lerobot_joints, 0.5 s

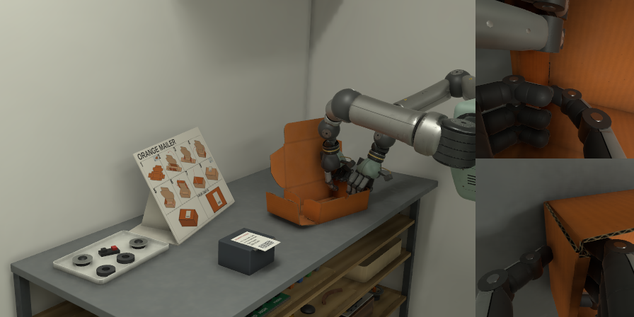R joints 104 33 -118 109 -49 -4 79, 547 -83 33, 22 26 -94, 5 96 28, 5, tips 0 -10 142, 23 13 146, 0 13 145, -23 13 145. L joints 99 1 -114 61 -58 27 60, 627 -59 56, -1 -27 -96, 12 96 -27, 0, tips 0 -1 145, 23 -12 107, 0 -11 108, -23 -11 108. Torso joints 658. Base. Camera -544 1649 721, 67 -69 -27, -71 -70 2
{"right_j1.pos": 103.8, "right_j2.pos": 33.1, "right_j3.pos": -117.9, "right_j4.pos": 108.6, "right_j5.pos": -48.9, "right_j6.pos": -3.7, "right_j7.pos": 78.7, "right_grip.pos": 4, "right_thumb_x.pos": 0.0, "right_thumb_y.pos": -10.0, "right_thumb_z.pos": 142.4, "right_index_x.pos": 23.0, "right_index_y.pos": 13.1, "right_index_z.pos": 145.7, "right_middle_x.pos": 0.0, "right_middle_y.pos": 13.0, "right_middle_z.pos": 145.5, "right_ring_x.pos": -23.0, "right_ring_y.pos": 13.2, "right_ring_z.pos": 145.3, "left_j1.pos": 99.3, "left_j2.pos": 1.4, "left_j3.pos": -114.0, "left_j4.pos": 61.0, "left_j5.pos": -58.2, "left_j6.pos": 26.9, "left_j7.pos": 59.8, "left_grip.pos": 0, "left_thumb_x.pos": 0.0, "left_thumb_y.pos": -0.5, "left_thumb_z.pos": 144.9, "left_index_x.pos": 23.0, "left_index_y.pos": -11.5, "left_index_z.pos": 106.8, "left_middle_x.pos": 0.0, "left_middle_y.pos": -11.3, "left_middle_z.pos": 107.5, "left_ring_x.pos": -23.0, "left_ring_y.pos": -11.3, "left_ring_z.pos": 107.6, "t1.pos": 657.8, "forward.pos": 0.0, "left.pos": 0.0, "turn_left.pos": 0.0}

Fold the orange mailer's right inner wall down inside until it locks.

{"right_j1.pos": 103.8, "right_j2.pos": 33.1, "right_j3.pos": -117.9, "right_j4.pos": 108.9, "right_j5.pos": -48.8, "right_j6.pos": -3.7, "right_j7.pos": 78.9, "right_grip.pos": 0, "right_thumb_x.pos": 0.0, "right_thumb_y.pos": -5.0, "right_thumb_z.pos": 141.3, "right_index_x.pos": 23.0, "right_index_y.pos": 9.0, "right_index_z.pos": 144.6, "right_middle_x.pos": 0.0, "right_middle_y.pos": 8.0, "right_middle_z.pos": 144.4, "right_ring_x.pos": -23.0, "right_ring_y.pos": 7.6, "right_ring_z.pos": 143.9, "left_j1.pos": 100.8, "left_j2.pos": 0.2, "left_j3.pos": -114.0, "left_j4.pos": 60.8, "left_j5.pos": -60.7, "left_j6.pos": 27.2, "left_j7.pos": 60.5, "left_grip.pos": 0, "left_thumb_x.pos": 0.0, "left_thumb_y.pos": -0.4, "left_thumb_z.pos": 144.6, "left_index_x.pos": 23.0, "left_index_y.pos": -8.4, "left_index_z.pos": 111.2, "left_middle_x.pos": 0.0, "left_middle_y.pos": -9.9, "left_middle_z.pos": 110.3, "left_ring_x.pos": -23.0, "left_ring_y.pos": -10.3, "left_ring_z.pos": 109.7, "t1.pos": 656.7, "forward.pos": 0.1, "left.pos": 0.0, "turn_left.pos": 0.0}
